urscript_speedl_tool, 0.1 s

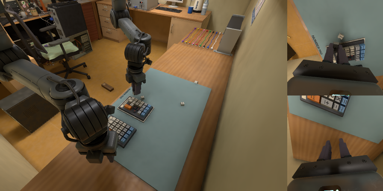R -112 437 159, 0 100 0, 100 0 -3, 28. L -29 469 501, 1 100 0, 57 0 -82, 16. Base. Camera 537, 1 71 70, 100 -2 0

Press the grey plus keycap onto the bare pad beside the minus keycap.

speedl(in_tool([0.000, 0.000, 0.000, 0.00, 0.00, 0.00]), a=5) # right
rq_move(179) # right
speedl(in_tool([-0.065, 0.145, -0.001, -0.01, 0.01, 1.81]), a=5) # left
rq_move(227) # left
set_base([0.000, 0.000, 0.00])
